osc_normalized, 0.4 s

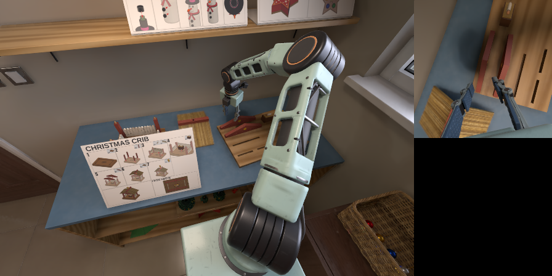R 615 -174 130, 13 -15 -98, -81 -59 -2, 52. Base. Head -14 51. Camera -6 117 765, 61 -15 -78, -24 -97 0

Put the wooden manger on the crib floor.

[0.030, -0.705, -0.003, 0.009, 0.025, -0.379, 0.24, 0.000, 0.000, 0.000, 0.000, 0.000]
